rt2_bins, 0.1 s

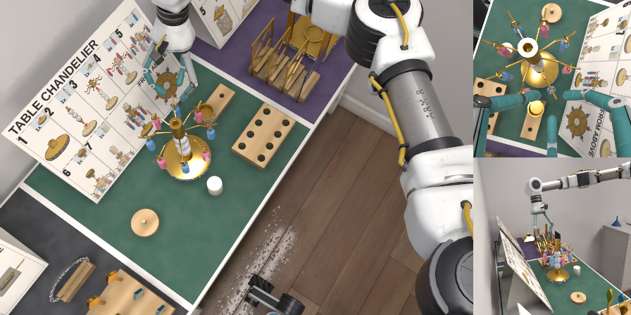R 601 -373 213, -3 25 -97, 96 -25 -10, 39, tips 0 -27 200, 22 13 200, -22 13 200. Base. Camera 227 -51 1078, 19 -28 -94, -84 -54 -1

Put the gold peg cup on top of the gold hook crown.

0 131 120 121 129 132 107 164 128 126 128 129 129 128 126 129 128 128 128 128
